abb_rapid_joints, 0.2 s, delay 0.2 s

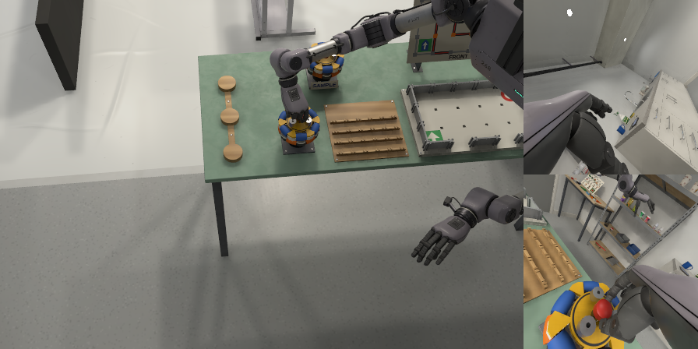R joints 11 40 78 76 -91 -87, 420 -449 959, 0 0 -100, 15 99 0, 13, tips 14 27 124, 22 65 125, 5 44 63, -12 42 56, -28 39 51. L joints -18 8 125 158 25 -167, 484 217 1095, 72 25 -65, -69 13 -71, 96, tips 15 12 123, 26 -105 124, 5 -106 125, -16 -106 122, -40 -102 103. Torso joints 632. Base. Camera 1226 440 2556, -30 -41 -86, -82 58 1
T_ROB_R: MoveAbsJ [11.2,40.3,78.4,76.4,-91.2,-87.4], vmax, fine, tool0;
T_ROB_R: g_MoveTo 12.6;
T_ROB_R: Set_thumb [14.4,27.3,124.2];
T_ROB_R: Set_index [22.1,65.4,125.4];
T_ROB_R: Set_middle [5.0,44.4,62.9];
T_ROB_R: Set_ring [-11.7,42.1,56.0];
T_ROB_R: Set_little [-27.6,39.5,50.8];
T_ROB_L: MoveAbsJ [-18.1,8.0,125.2,158.4,24.9,-167.1], vmax, fine, tool0;
T_ROB_L: g_MoveTo 96.0;
T_ROB_L: Set_thumb [15.0,12.0,123.1];
T_ROB_L: Set_index [25.9,-105.4,124.4];
T_ROB_L: Set_middle [5.0,-106.2,125.3];
T_ROB_L: Set_ring [-16.1,-106.3,121.7];
T_ROB_L: Set_little [-39.7,-102.0,103.2];
Set_torso [631.9];
Set_base [0.0,0.0,0.0];

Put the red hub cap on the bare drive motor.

T_ROB_R: MoveAbsJ [11.3,40.1,77.9,76.1,-91.2,-87.8], vmax, fine, tool0;
T_ROB_R: g_MoveTo 0.0;
T_ROB_R: Set_thumb [15.8,36.3,122.4];
T_ROB_R: Set_index [21.2,56.3,123.3];
T_ROB_R: Set_middle [5.0,43.9,63.6];
T_ROB_R: Set_ring [-11.5,41.7,56.2];
T_ROB_R: Set_little [-27.3,39.1,51.6];
T_ROB_L: MoveAbsJ [-18.1,8.1,125.2,158.5,24.9,-167.1], vmax, fine, tool0;
Set_base [0.2,0.1,0.0];
